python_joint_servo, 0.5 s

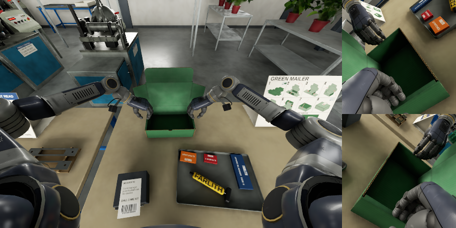R joints 44 77 -85 76 109 -72 -63, 508 -137 879, 0 1 -100, 2 100 1, 16, tips 15 30 124, 21 60 124, 4 62 124, -13 65 122, -27 67 109. L joints 46 91 -103 79 129 -58 -69, 504 149 879, 1 -2 -100, -6 100 -2, 20, tips 15 -29 124, 21 -64 125, 4 -64 125, -12 -66 121, -27 -67 109. Torso joints 521. Base. Head 0 50. Camera 105 1 1378, 64 0 -76, 0 -100 0
right.servo_j([0.769, 1.344, -1.491, 1.329, 1.908, -1.253, -1.094])
right.gripper.move(0.016)
right.move_thumb(0.015, 0.030, 0.124)
right.move_index(0.021, 0.060, 0.124)
right.move_middle(0.004, 0.062, 0.124)
right.move_ring(-0.013, 0.065, 0.122)
right.move_little(-0.027, 0.067, 0.109)
left.servo_j([0.800, 1.587, -1.801, 1.371, 2.257, -1.012, -1.198])
left.gripper.move(0.020)
left.move_thumb(0.015, -0.029, 0.124)
left.move_index(0.021, -0.064, 0.125)
left.move_middle(0.004, -0.064, 0.125)
left.move_ring(-0.012, -0.066, 0.121)
left.move_little(-0.027, -0.067, 0.109)
torso.move(0.521)
base.move(0.000, 0.000, 0.000)
head.move(0.001, 0.872)

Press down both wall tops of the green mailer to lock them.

right.servo_j([0.760, 1.317, -1.506, 1.304, 1.884, -1.244, -1.116])
right.gripper.move(0.025)
right.move_thumb(0.015, 0.029, 0.125)
right.move_index(0.021, 0.070, 0.127)
right.move_middle(0.004, 0.067, 0.126)
right.move_ring(-0.013, 0.066, 0.122)
right.move_little(-0.027, 0.068, 0.109)
left.servo_j([0.774, 1.575, -1.816, 1.340, 2.251, -1.027, -1.202])
left.gripper.move(0.032)
left.move_index(0.021, -0.065, 0.125)
left.move_middle(0.003, -0.087, 0.131)
left.move_ring(-0.012, -0.066, 0.122)
left.move_little(-0.027, -0.068, 0.109)
torso.move(0.519)
